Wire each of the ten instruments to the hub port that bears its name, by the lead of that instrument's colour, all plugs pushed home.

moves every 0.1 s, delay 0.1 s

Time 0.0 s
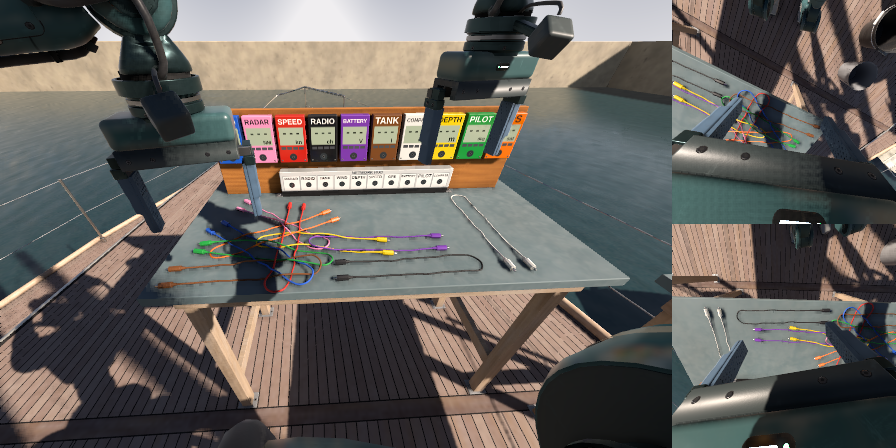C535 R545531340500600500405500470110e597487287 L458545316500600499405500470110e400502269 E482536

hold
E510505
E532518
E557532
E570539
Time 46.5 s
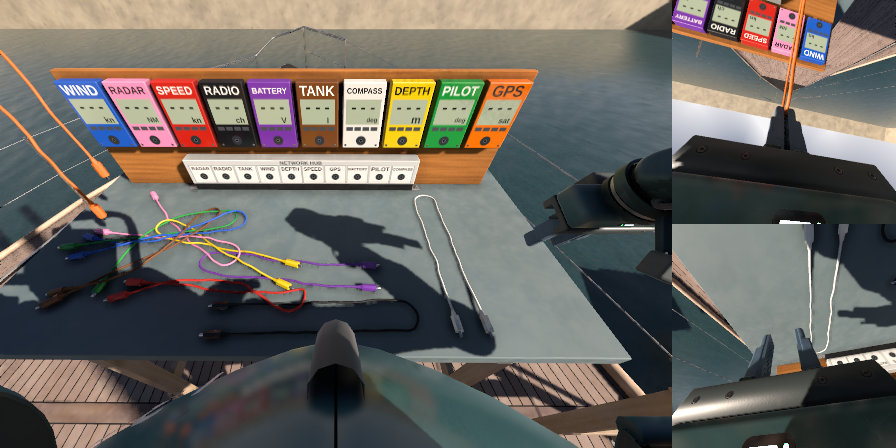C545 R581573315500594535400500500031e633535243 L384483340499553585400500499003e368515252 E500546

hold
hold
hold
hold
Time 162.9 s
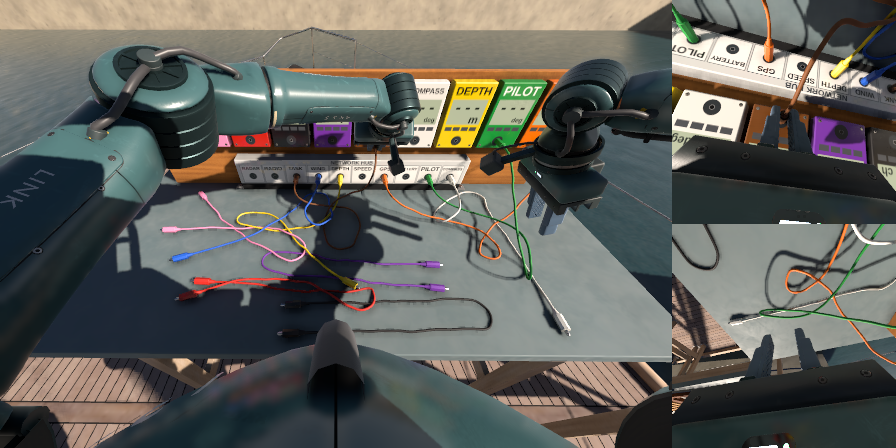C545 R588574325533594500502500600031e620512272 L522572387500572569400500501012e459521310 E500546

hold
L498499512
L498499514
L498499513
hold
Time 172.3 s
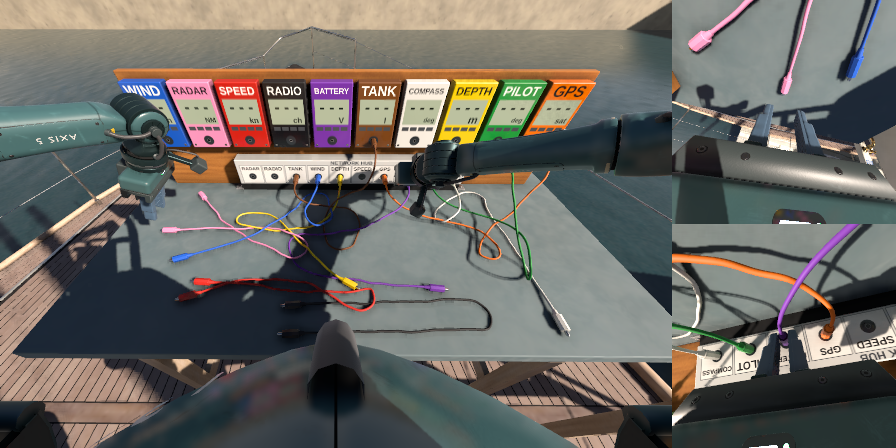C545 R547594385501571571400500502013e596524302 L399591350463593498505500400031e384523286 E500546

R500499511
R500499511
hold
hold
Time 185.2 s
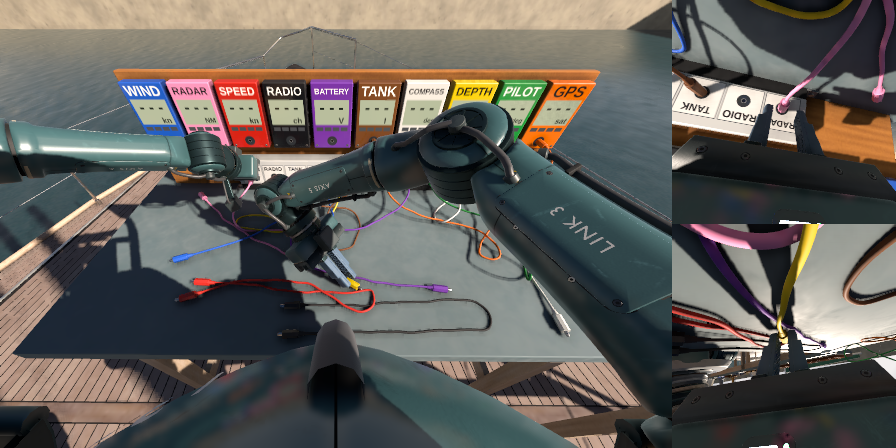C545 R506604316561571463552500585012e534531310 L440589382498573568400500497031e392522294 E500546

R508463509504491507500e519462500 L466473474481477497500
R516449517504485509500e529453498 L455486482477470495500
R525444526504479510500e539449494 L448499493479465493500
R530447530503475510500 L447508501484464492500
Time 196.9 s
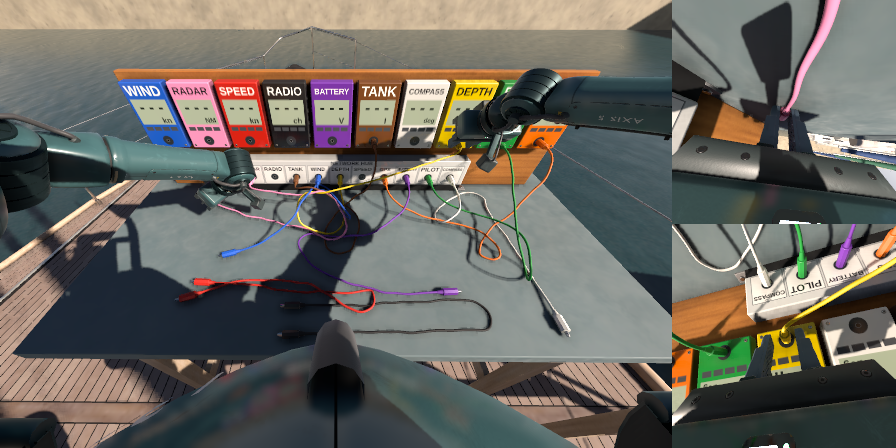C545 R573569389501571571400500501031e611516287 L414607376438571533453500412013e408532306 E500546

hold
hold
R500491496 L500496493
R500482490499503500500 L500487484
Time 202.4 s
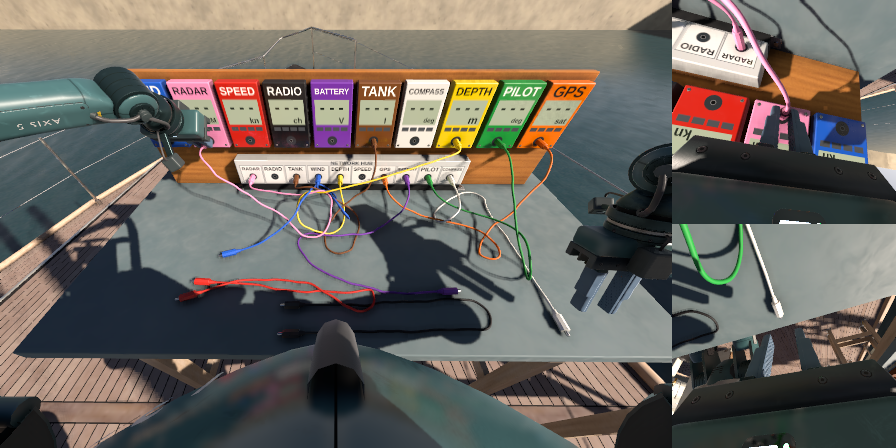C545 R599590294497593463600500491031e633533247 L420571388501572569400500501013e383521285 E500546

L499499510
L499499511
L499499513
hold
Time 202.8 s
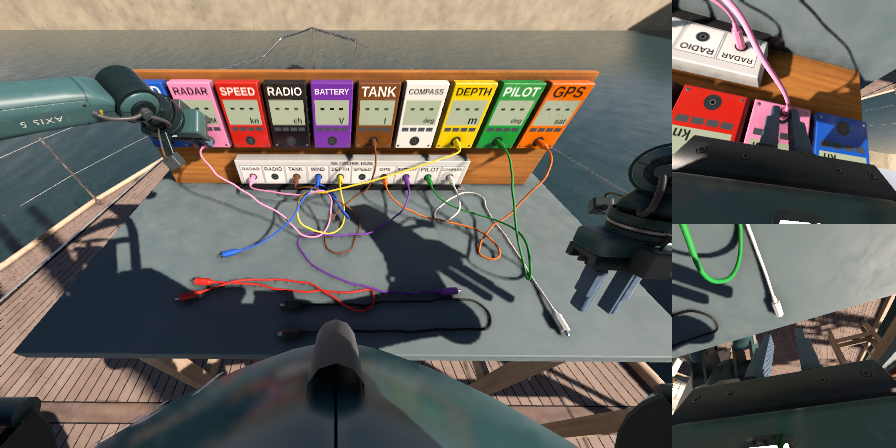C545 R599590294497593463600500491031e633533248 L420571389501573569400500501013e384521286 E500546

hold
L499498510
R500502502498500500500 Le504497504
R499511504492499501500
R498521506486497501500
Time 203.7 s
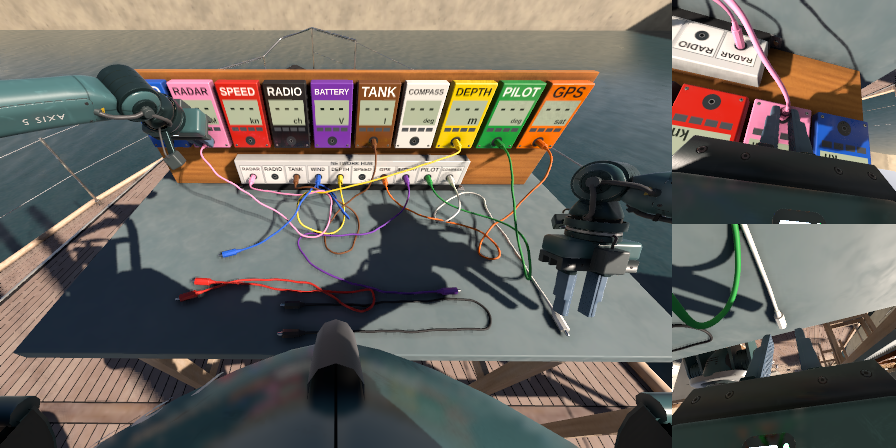C545 R598602296498577437600499495031e626529269 L420571390501573568400500501013e384520286 E500546

R500513502491500501500 L499499506
R500509502494500501469 L499499502503500500518
L499499501
hold
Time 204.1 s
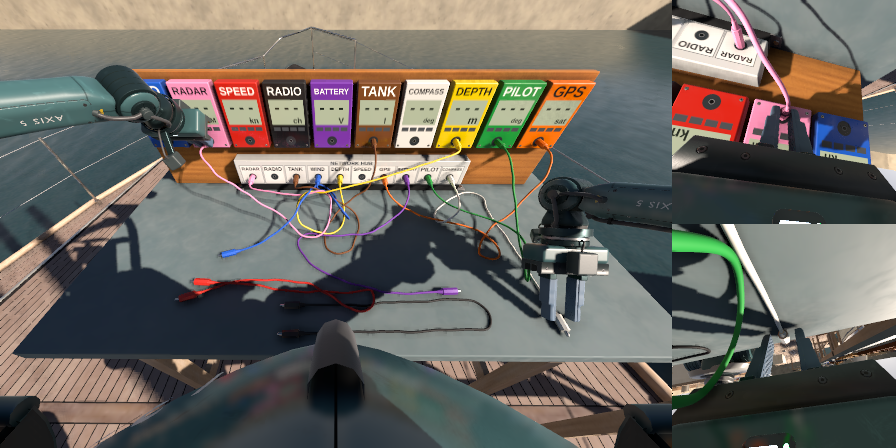C545 R598605296497571430600500496027e623530274 L420570389501572570400500501020e384520285 E500546

hold
hold
R500500500 L500500500
hold
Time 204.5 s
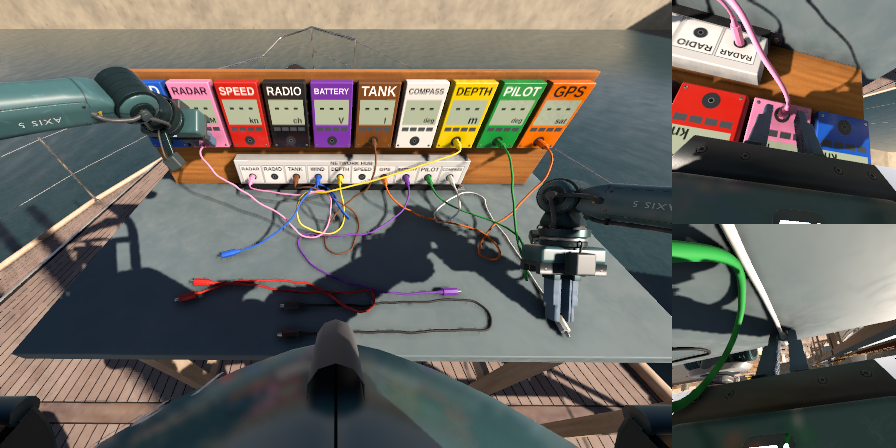C545 R598605296497571430600500496012e624530274 L420571389501571570400500501031e384520285 E500546

hold
R500491501502498499500 L500492496
R499480503504495499500 L500483490499499500500
R495465509508488500500 L501472478496493500500
R490454517510481501500 L504469466492486499500
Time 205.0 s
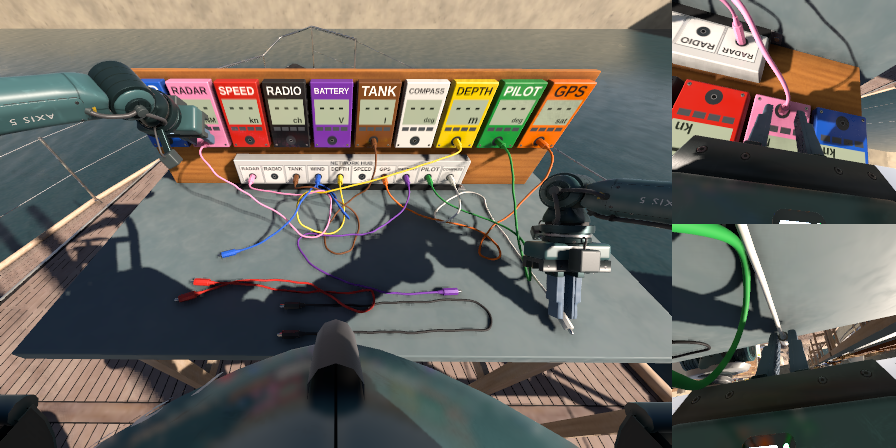C545 R598600297501574433600499500012e625528271 L420566386500572570400500500031e382517282 E500546

R485450525511474502500 L506476459486478497500
R482452530511470503500 L507487457481472495500e514476505
R480457533509467504500e484474517 L508495457480469494500
R479462535508465505500 L509498455482467493500
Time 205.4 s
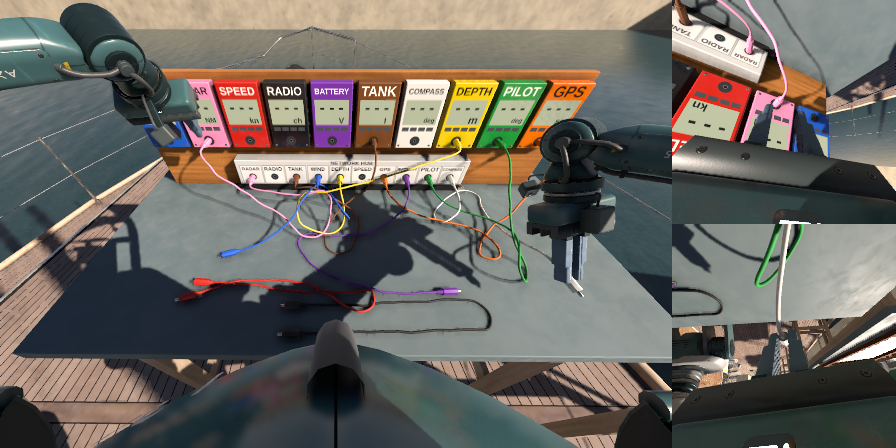C545 R592580308521584450593500538012e621518275 L423557370484585551405501467031e386509283 E500546

R478467537506464505500 L508501451485466492500
R477472537505463505500 L508505449489466492500
R477477537504462505500e478478516 L508512448492467493500
R477481537503460504500e478477513 L508521447495467494500
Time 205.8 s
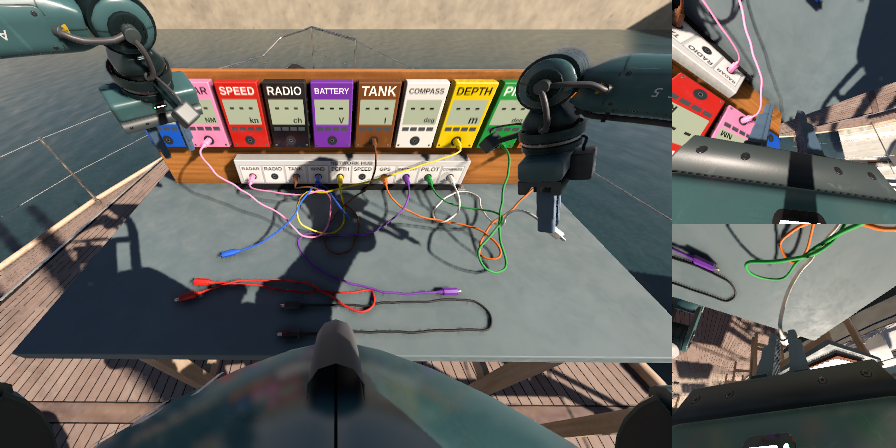C545 R583567322535589473561500579012e612510283 L426558350475594524431500428031e386506282 E500546

R478485537501460503500e479483513 L508530448497469497500e492503492
R478490536500460502500e482492513 L508538451499472499500e494505496
R478494536500460500500e484495513 L507544455500474501500e496508500
R477497535501459498500e485497512 L506547459500476502500e499511505
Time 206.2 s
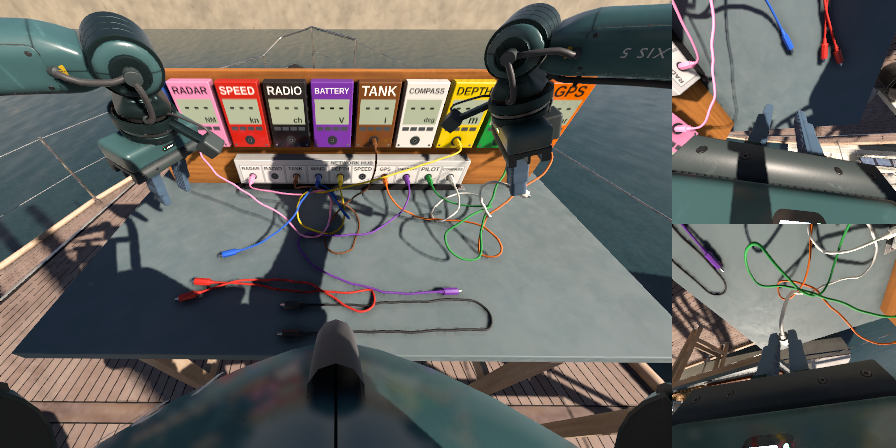C545 R572561340542591499501500600013e603505289 L429573327471595509471500404031e384508280 E500546

R477499534501459496500e487498510 L505544466500480503500e502511509
R477501533502459495500e490500508 L504537473500484503500e505509512
R477502532503459494500e494504507 L503526483500489504500
R477502531505460493500e498506505 L502517492500494503500
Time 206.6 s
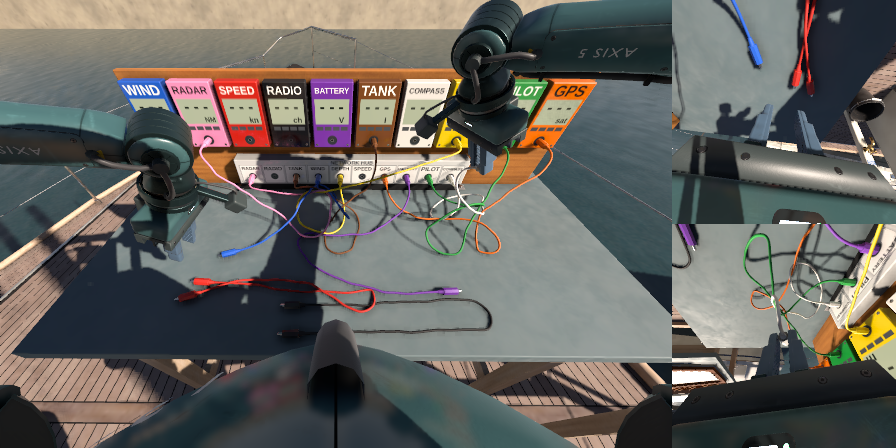C545 R564561352541588523452500588013e599505293 L431588316465594502493500400031e386512284 E500546

R478503530508461493500 L501509497500497502500
R478504531509461493500
R478507532510461494500
R479509534511462496500
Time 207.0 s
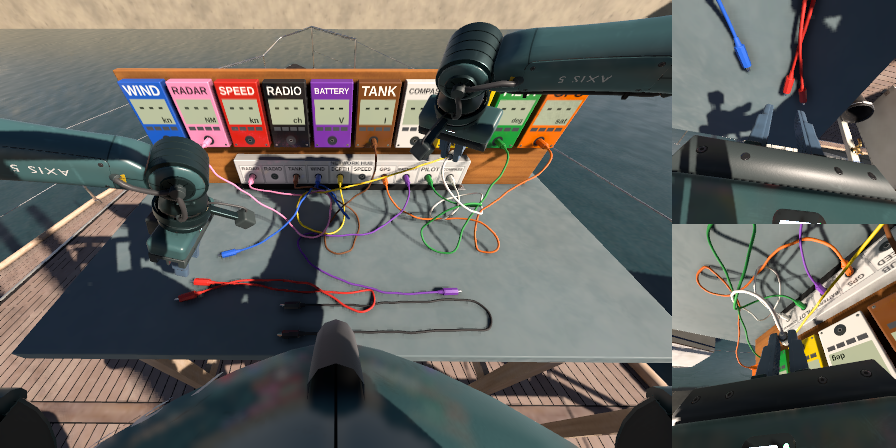C545 R555562365529580552412500548013e600508294 L431591315463593501497500400031e387513286 E500546

R483512533510467498500
R489514530508474499500
R494513523505483499500
R498509516502491500500
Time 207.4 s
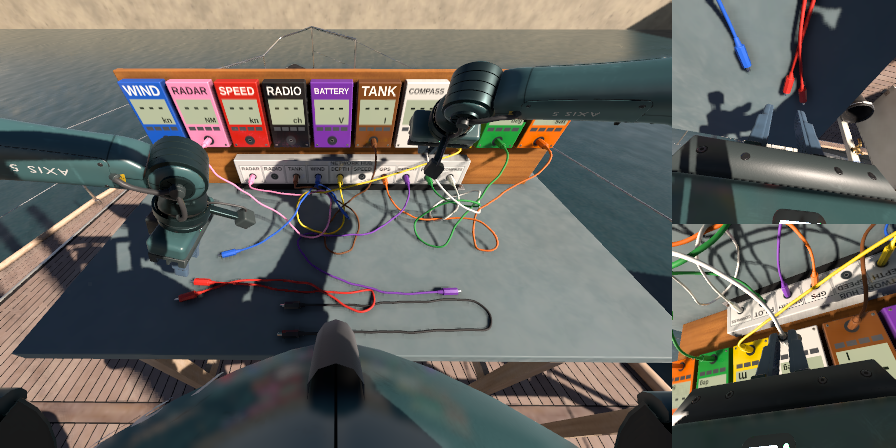C545 R548567378504572570400500506013e603515294 L431591315463593501497500400031e387513286 E500546

R499504508
hold
R500500500501500500500
hold
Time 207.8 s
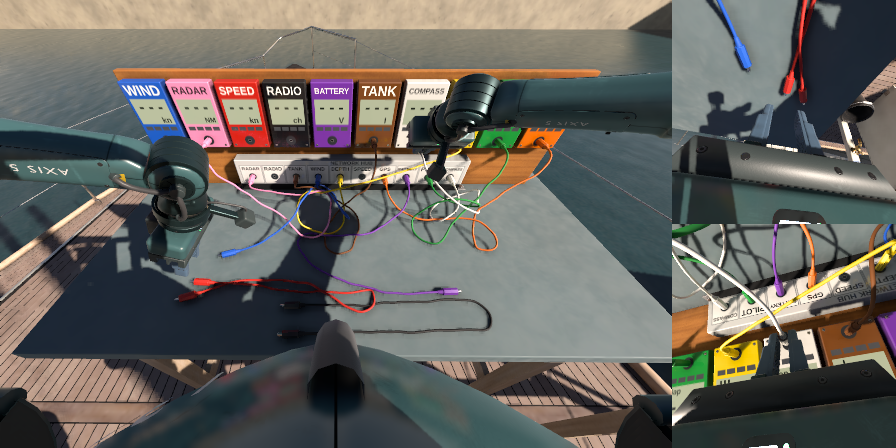C545 R548569381501571570400500501013e603516294 L431591315463593501497500400031e387513286 E500546

hold
hold
R499501503
R499502507499500500500
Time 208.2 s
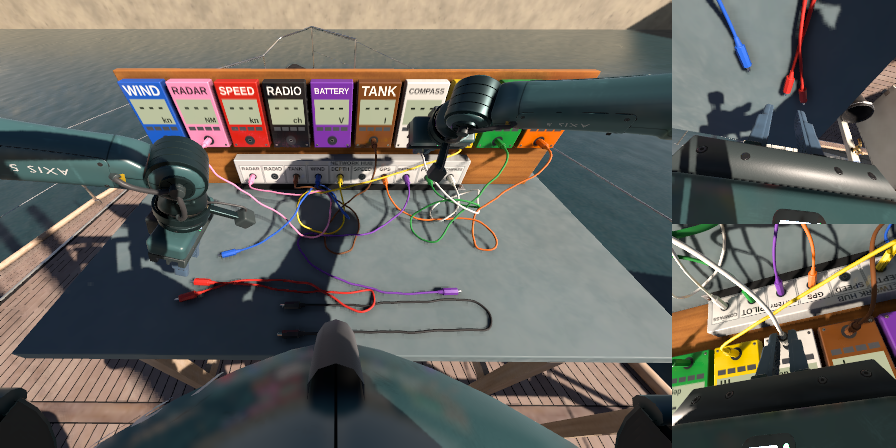C545 R548569382501571571400500501013e603516295 L431591315463593501497500400031e387513286 E500546

R499502509
R500501509
R500501508
R500500508
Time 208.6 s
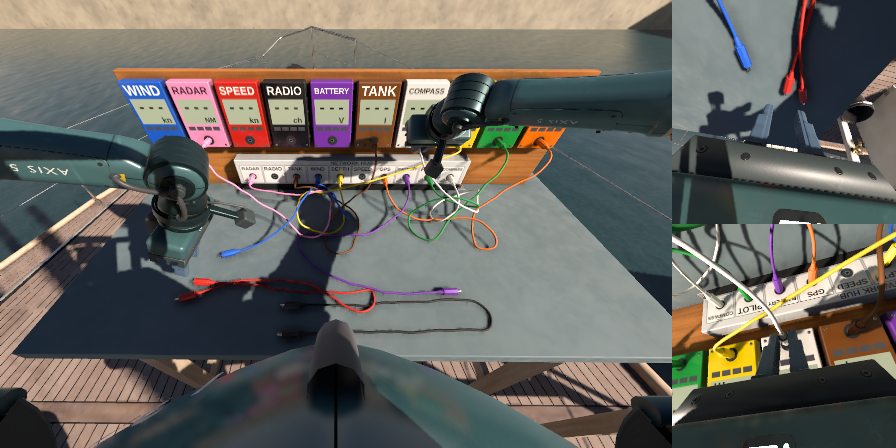C545 R548569385501571570400500501013e601517296 L431591315463593501497500400031e387513286 E500546

R500500508
R500499508
R500499507
hold
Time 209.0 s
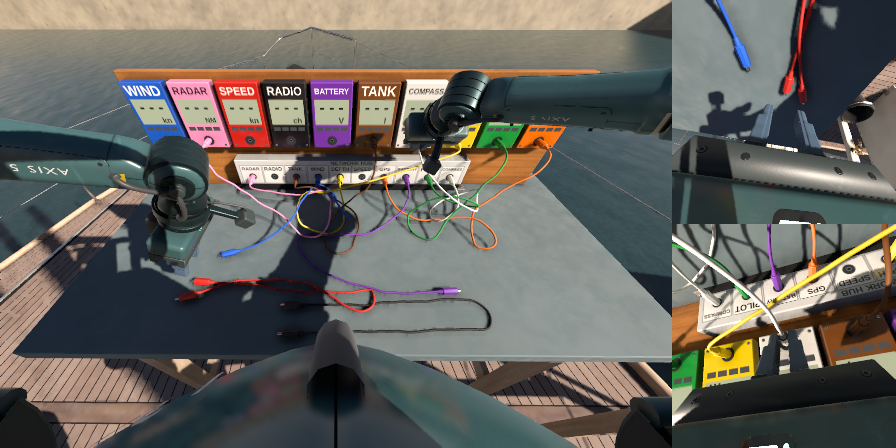C545 R548569387501572570400500501013e599517298 L431591315463593501497500400031e387513286 E500546

hold
R501499508
R501499510
R501499512
R501499513
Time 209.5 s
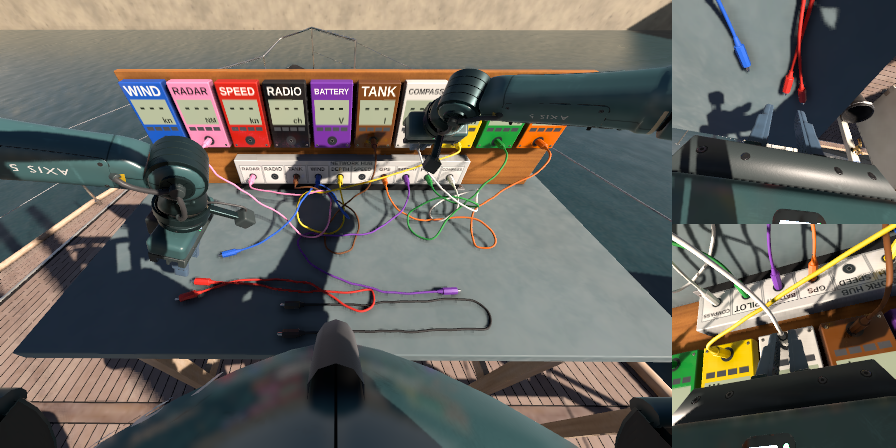C545 R548569388501572569400500501013e599517299 L431591315463593501497500400031e387513286 E500546

hold
hold
hold
hold
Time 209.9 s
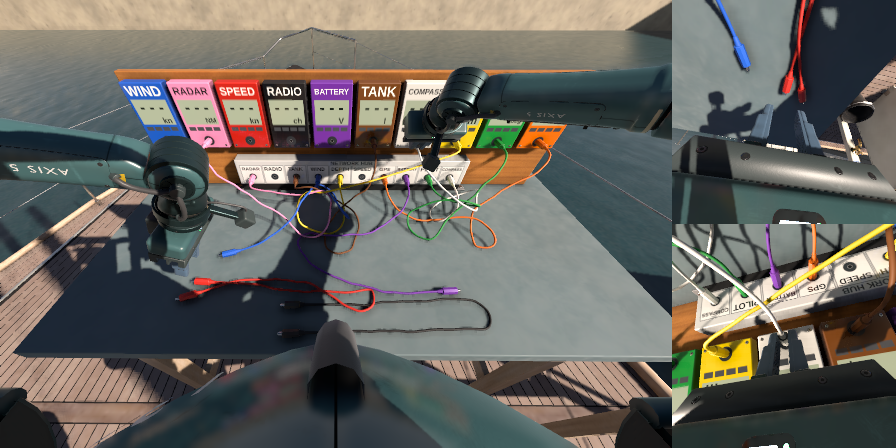C545 R548569388501573569400500501013e598517299 L431591315463593501497500400031e387513286 E500546

R501499510 L501511504500500507500
L503521506500499515500
L504528506500499519500
L503528505501499520500
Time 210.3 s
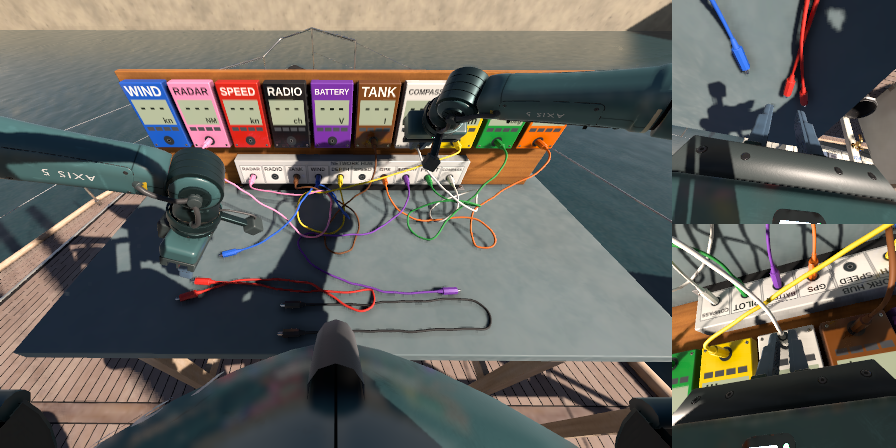C545 R548569388501573569400500501013e598517299 L432596316451587501497500400031e397514296 E500546

L501524504501500517500
R501499509 L501519503500500513500
R501499505 L500513502500500509500
R501499501e503497497 L500509502500500506500
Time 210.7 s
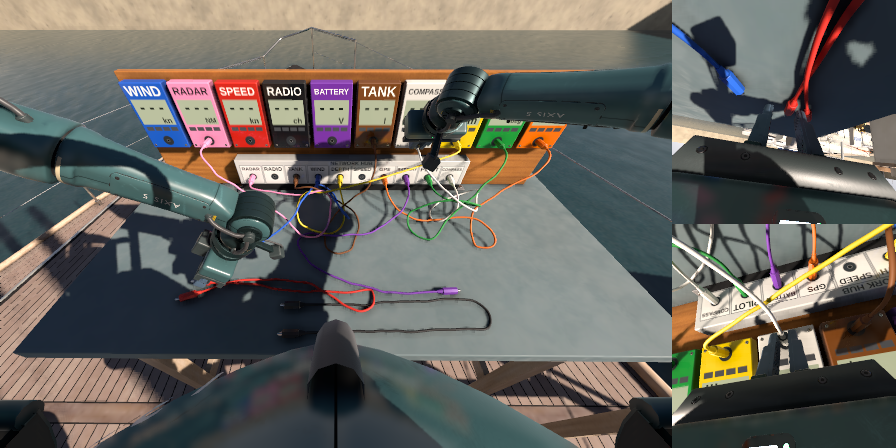C545 R548569388501573569400500501013e599517299 L432605317432574501498500400031e410520306 E500546

R501499500 L500504501500500503500
hold
hold
R500499500501500500518 L500501500500500500469
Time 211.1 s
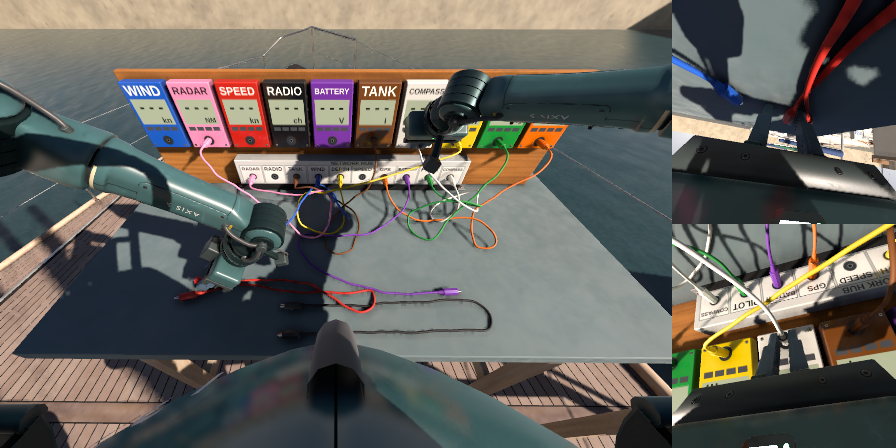C545 R548569388501571570400500501013e599516298 L432606317429571502498500400031e412521306 E500546

hold
hold
hold
hold
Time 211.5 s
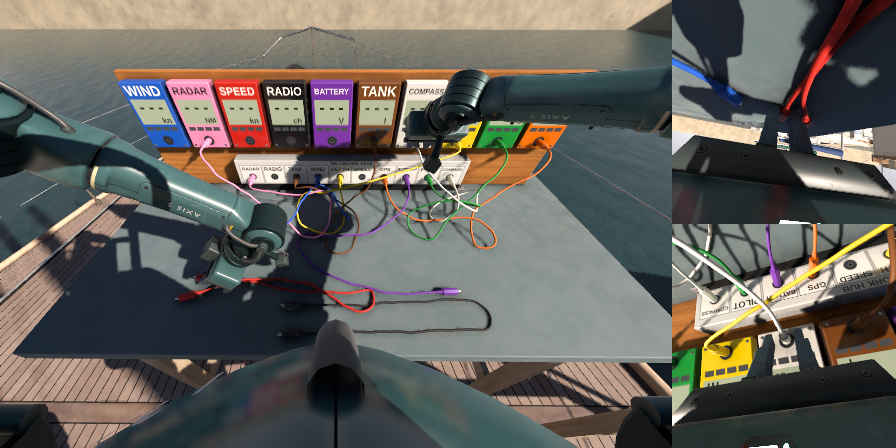C545 R548569388501571571400500501031e599516298 L432606317429571501498500400013e412521306 E500546

hold
hold
hold
R500491496 L500492501500501498500
R501481490499502500500 L503481503500503497500
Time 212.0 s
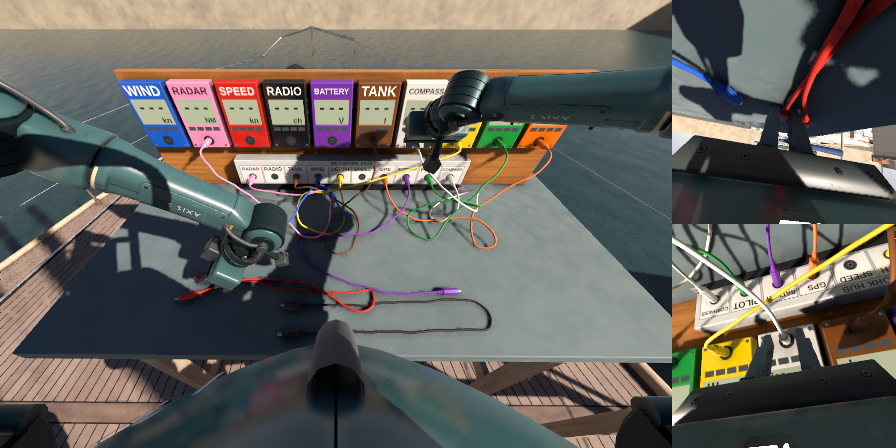C545 R548567386501571571400500501031e600516297 L433604317430572502497500400013e412520306 E500546

R505471475495508501500 L513466509500508495500
R511469461489516502500 L524457515499515494500
R518476454483524503500 L534458523499522493500
R522487452479530505500 L541465527499527494500e513476496
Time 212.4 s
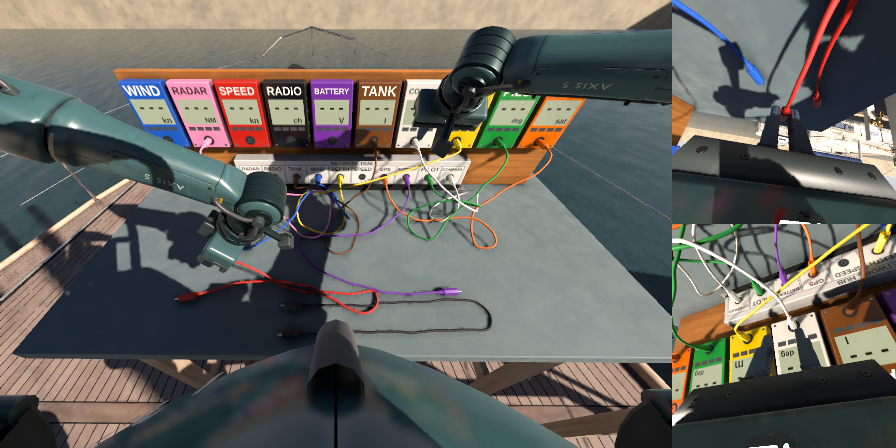C545 R553556371514582555404499527031e602508293 L443588324439578517473500404013e411511303 E500546

R525495450479534507500e502486491 L547472530498530495500e519481500
R526498447482535508500e509490487 L550478530498531496500e520487502
R526501444486535509500e517495482 L552483529499532497500e521492503
R526505441490535508500 L553486528500532499500
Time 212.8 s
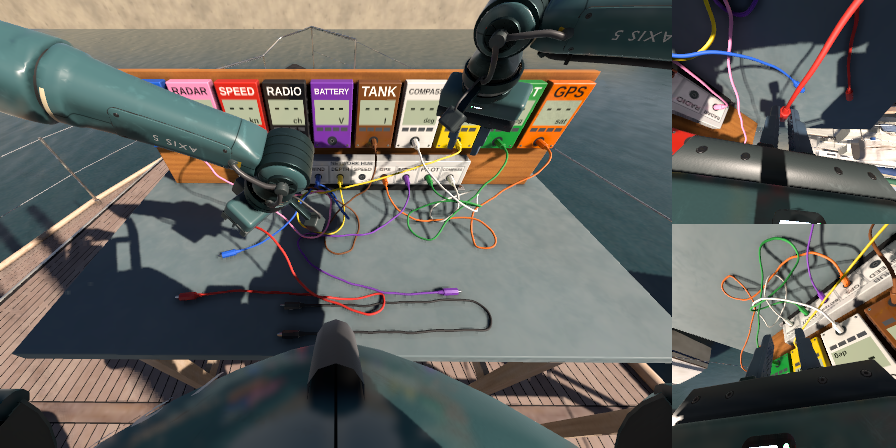C545 R562556352523593529423499564031e606504287 L461581335454581536438500421013e419504303 E500546

R526509440493535506500 L555489528501532501500
R526515439496534504500 L556493527502532501500
R525522440498533502500 L556497527503531502500
R524527442499531500500e526516470 L555500529505530502500
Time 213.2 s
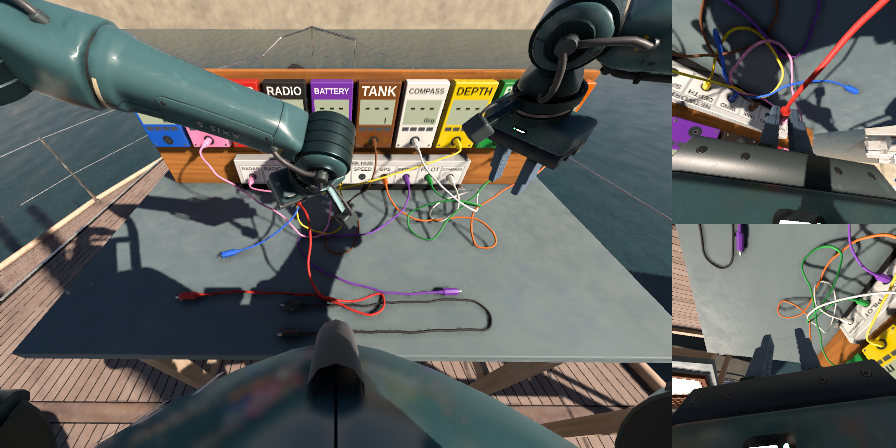C545 R572561327525596512461499592031e617509275 L484577346473579555410500456013e430504306 E500546

R520529450500527498500e520514475 L553503534506528502500
R516528460500522497500 L549506540506526501500
R510522474500515496500 L542510548506521501500
R506515486500509496500 L535516551506516500500
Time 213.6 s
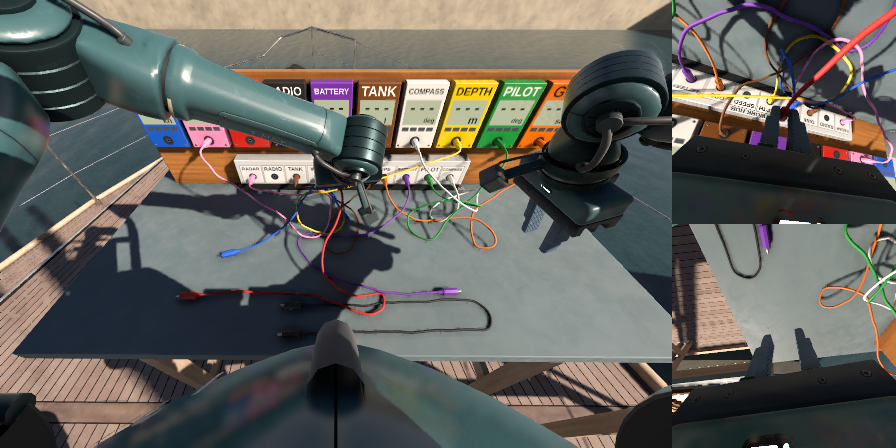C545 R579573310532595503493499600031e623514268 L507580365495573568400500493013e440510309 E500546

R502508495 L528523545504510500500
L523528535503505500500
L517529522502502500500
L511528512
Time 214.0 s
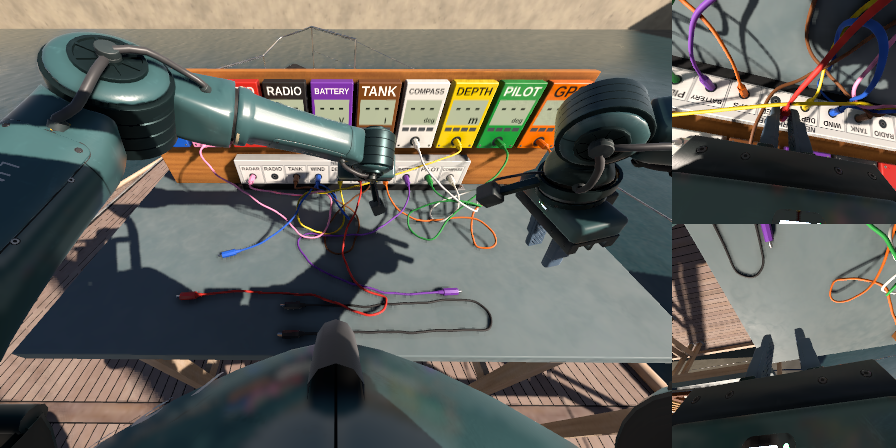C545 R579574309533594502495499600031e623515268 L515589377500571570400500501013e450521311 E500546

L505522505
L503514503
L501507501
hold
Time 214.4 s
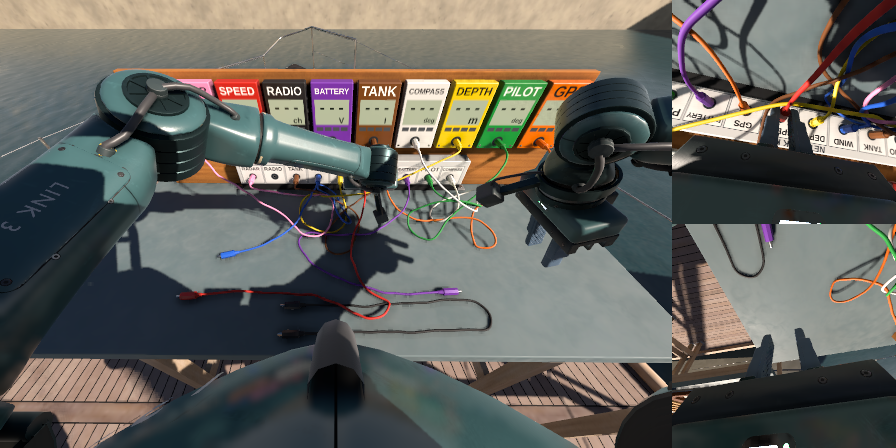C545 R579574309533594502495499600031e624515268 L517595378500571571400500501013e454526312 E500546

hold
hold
hold
L499503504
L499505507
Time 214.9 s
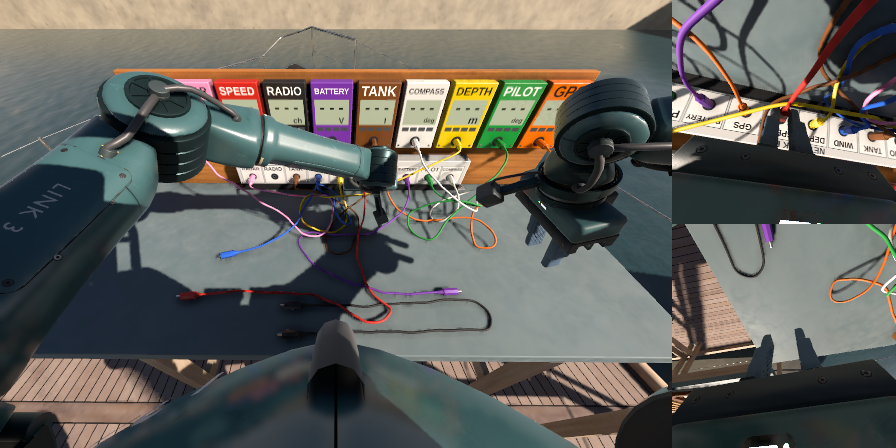C545 R579574309533594502495499600031e624515268 L517596379500571571400500501013e453526312 E500546

L499504508499501500500
L499502507
hold
hold
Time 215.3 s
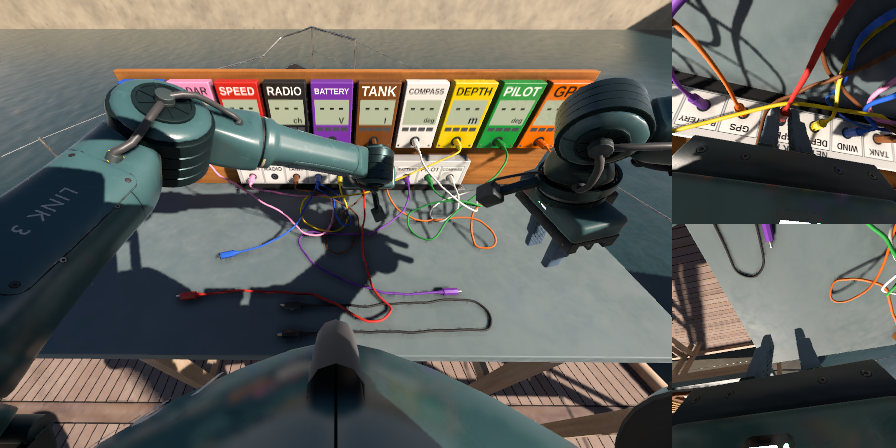C545 R579574309533594502495499600031e624515268 L517597381501572570400500501013e454528312 E500546

hold
L501500501
L501500502
L501500504
L500500507
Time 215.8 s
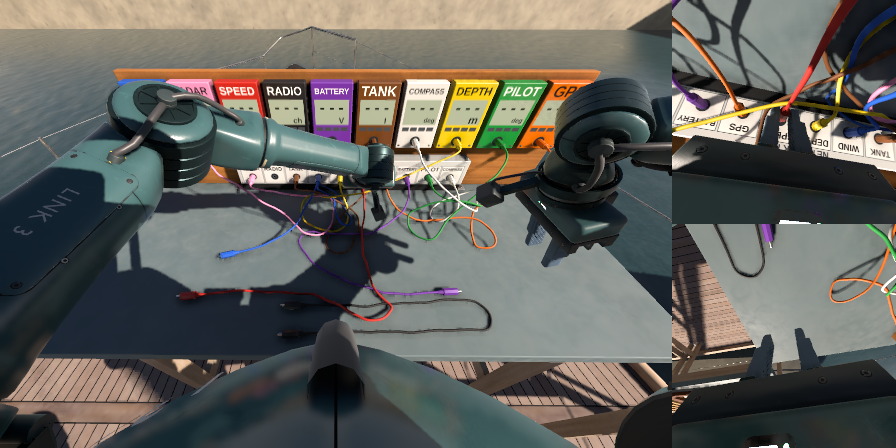C545 R579574309533594502495499600031e624515268 L517597382501571570400500501013e454528312 E500546

L500500509
L500500508
L499500506
hold
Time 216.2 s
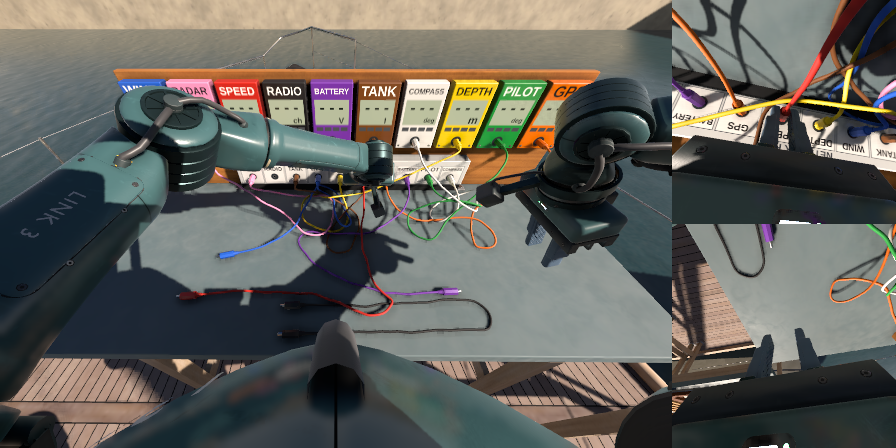C545 R579574309533594502495499600031e624515268 L517597384501572570400500502013e455529312 E500546

hold
hold
L499500506
L498499509
L498499512
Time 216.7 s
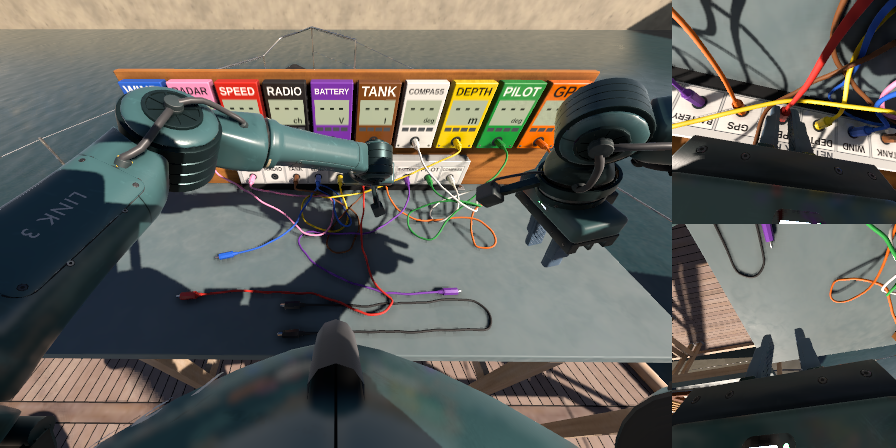C545 R579574309533594502495499600031e624515268 L517597385501572569400500502013e455530312 E500546

L498499513
L498499512
hold
hold
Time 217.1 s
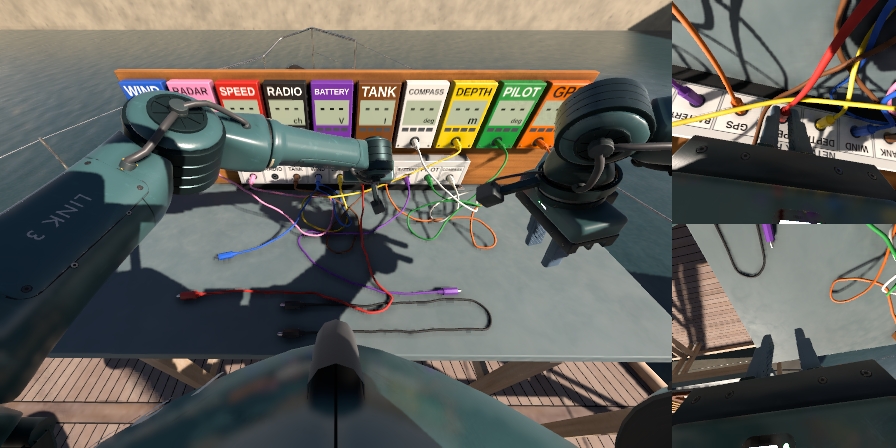C545 R579574310533594502495499600031e624515268 L517597386501573569400500502013e456530312 E500546

L498499505
L498499501503499500518
hold
hold
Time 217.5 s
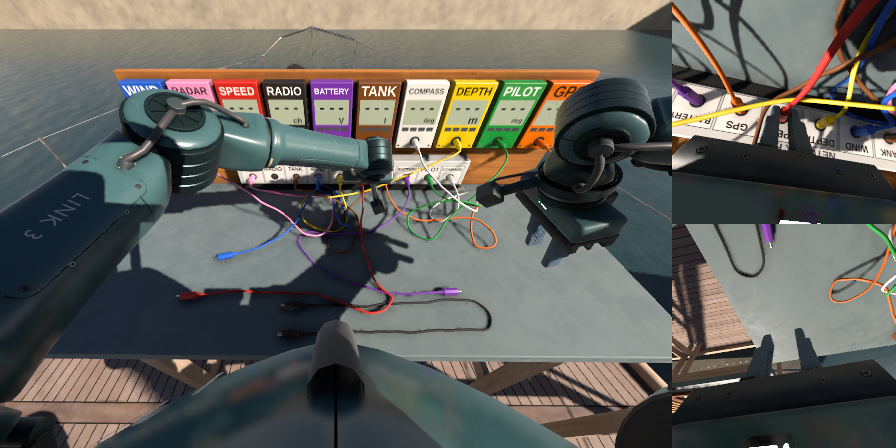C545 R579574309533594502495500600031e623515268 L517597386501572570400500501020e455530312 E500546

L500500500
L500499499
L500491495
L500482489499499500500
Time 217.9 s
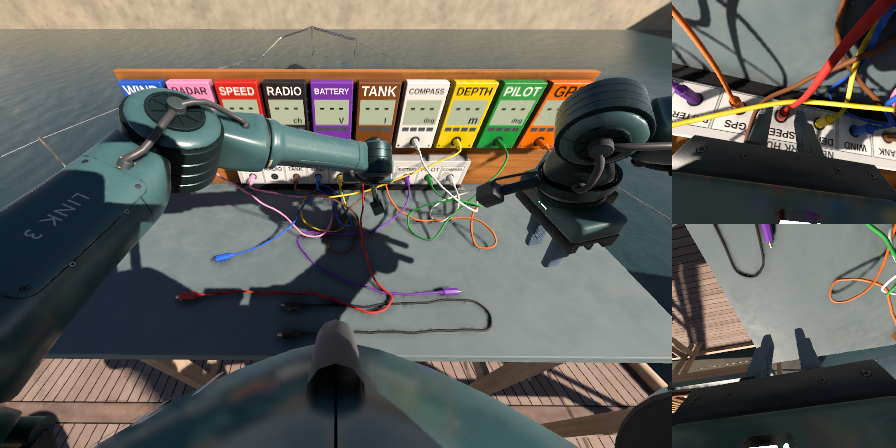C545 R579574309533594502495499600031e624515268 L516596386500571570400500501031e455529312 E500546

L496472475495493499500
L491469460491486499500
L484474450486478498500
L478484445482473496500
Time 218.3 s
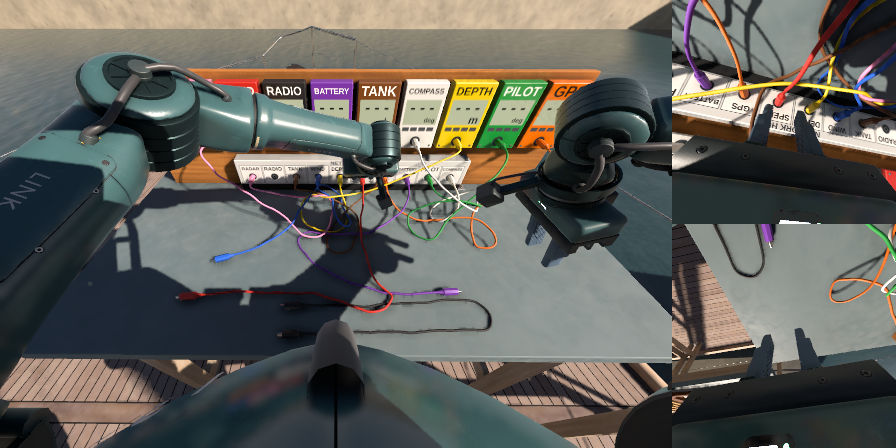C545 R579574309533594502495499600031e624515268 L514585374493577564401500488031e451518311 E500546

L474492443481470494500e485484497
L474495442483469493500
L475498440486469493500
L475499439489469493500
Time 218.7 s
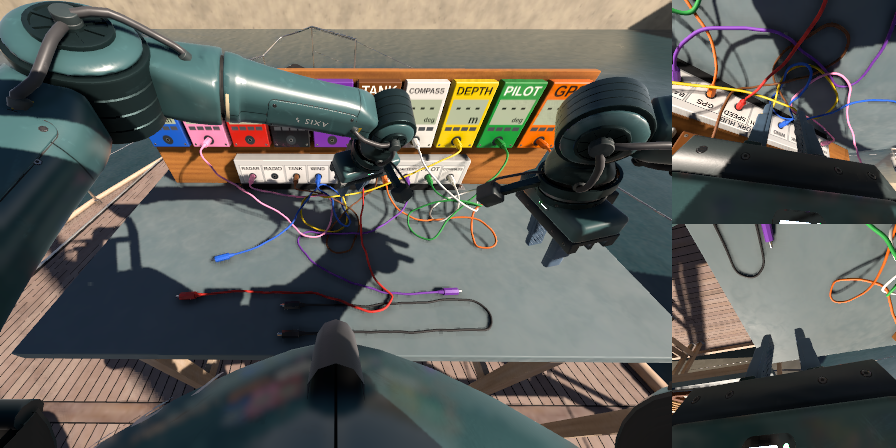C545 R579574309533594502495500600031e624515268 L504581350479590537414501448031e444512310 E500546

R500500500500500499500 L475502437492469493500
L475503436494469494500
L475506435496470497500e479493496
L476508435498471498500e484493496
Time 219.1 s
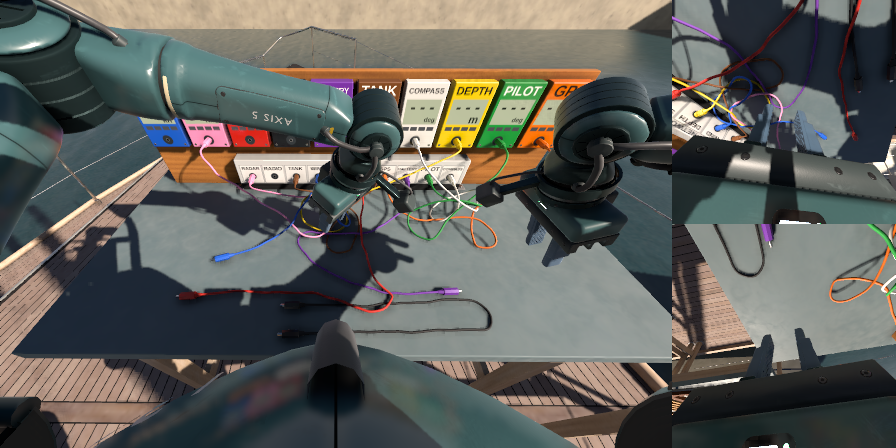C545 R579574309534594502495500600031e623515268 L494581325475595518444501417031e433510308 E500546

L476511435499471500500e488495497
L477512437499472502500e495496498
L479514445500476504500
L483514455500480504500
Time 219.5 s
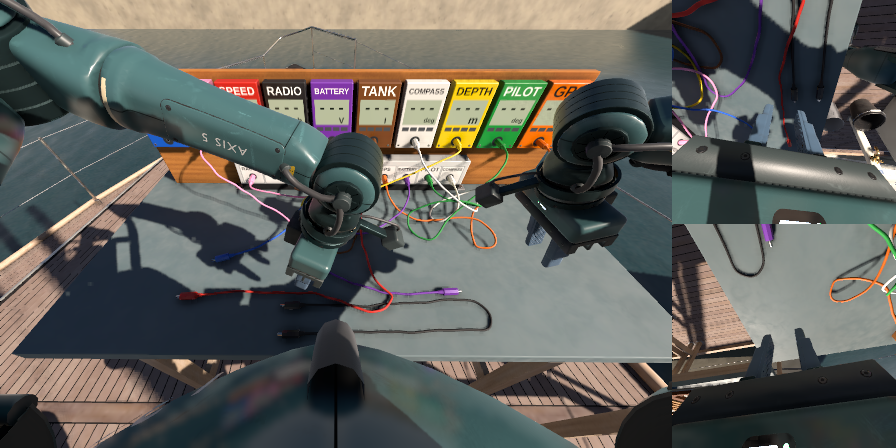C545 R579574309534594502495500600031e623515268 L484586299469595507479500402031e431508307 E500546

L489513470500485504500
L494511483499491504500
L498506493499496503500
L500502498
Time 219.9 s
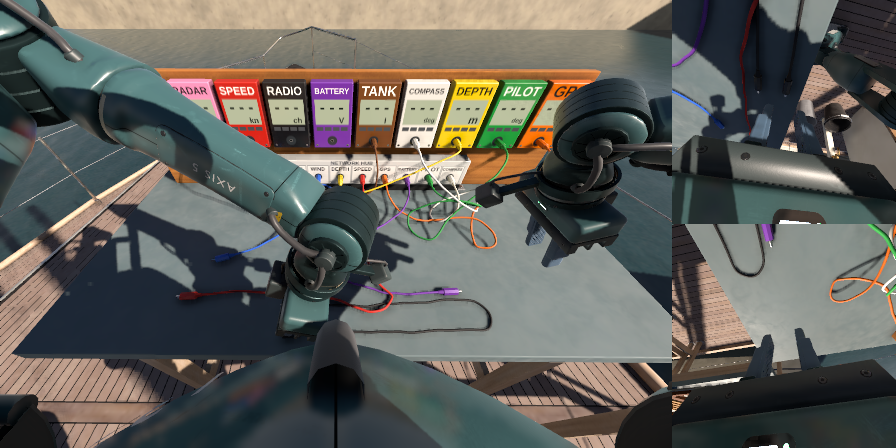C545 R579574309534594502495500600031e623515268 L480590288463593501497500400031e434510308 E500546

hold
L500500500500500500500
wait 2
L501510502500498507500
L501521503500495515500
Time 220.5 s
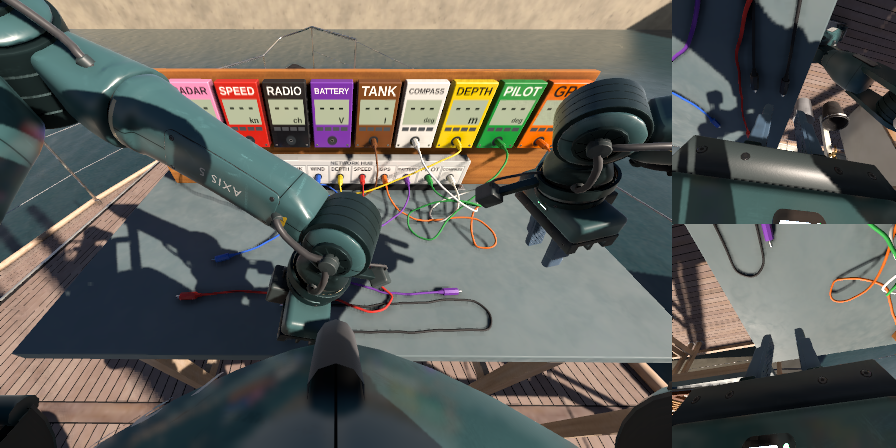C545 R579574309534594502495500600031e623515268 L480591288462593501498500400031e436510309 E500546

L501527502500494520500
L501527502500496519500
L500523501499497517500
L500518501499498513500
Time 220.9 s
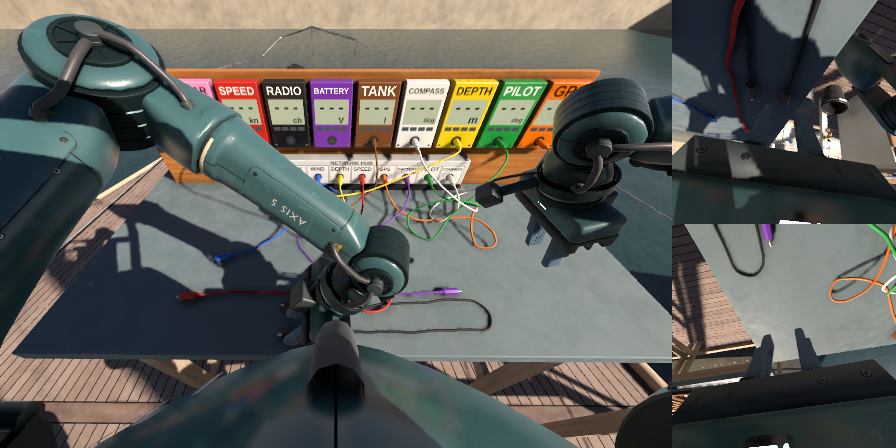C545 R579574309534594502495500600031e623515268 L480602289439579497505500400031e454520311 E500546

L500512501500500509500
L500508500500500506469
hold
hold
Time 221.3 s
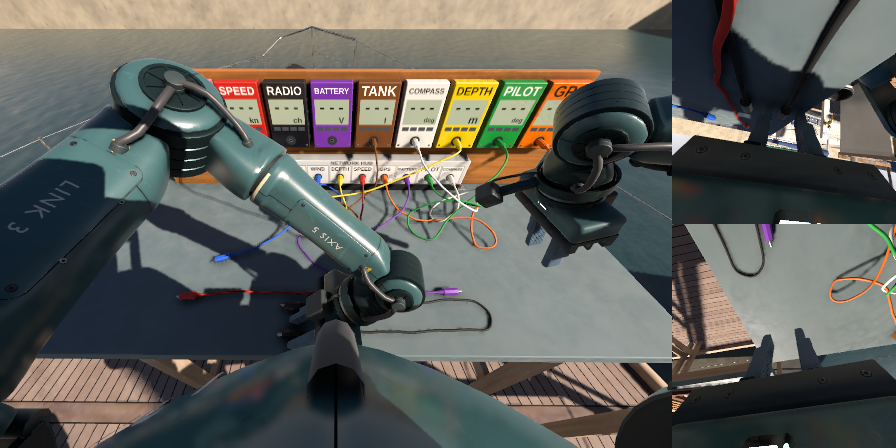C545 R579574309534594502495500600031e623515268 L480606289429571496506500400023e460524310 E500546

hold
hold
hold
hold
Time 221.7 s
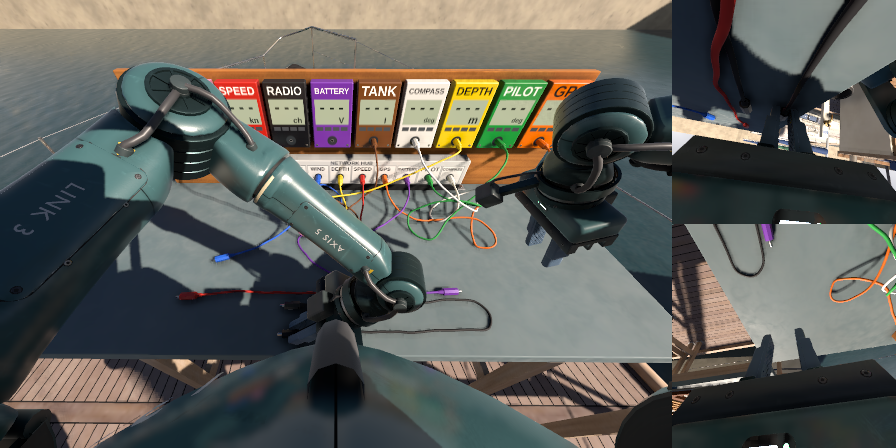C545 R579574309534594502495500600031e623515268 L480606289430571496506500400012e460524310 E500546

hold
L500491501500501499500
L499480504500503498500
L496465515500510495500
